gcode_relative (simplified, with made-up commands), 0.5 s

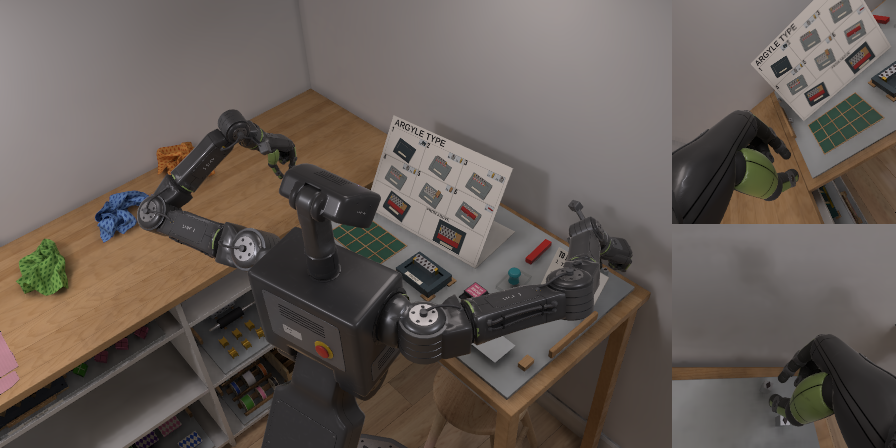R 680 -383 69, 14 14 -98, 72 -70 0, 8, tips 15 31 124, 15 63 125, 6 44 74, -10 40 66, -22 39 59. L 342 395 316, 0 -1 -100, -96 26 -1, 5, tips 15 -32 124, 16 -62 126, 6 -43 74, -10 -40 66, -21 -39 60. Base. Camera -663 -673 1438, 55 50 -67, 59 -80 -11

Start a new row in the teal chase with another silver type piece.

T1 G91 G1 X1.1 Y-1.8 Z-6.4 A0.1 B0.2 C-0.4 S8.5
T2 G91 G1 X0.0 Y0.5 Z-0.1 A0.0 B0.0 C0.0 S5.0
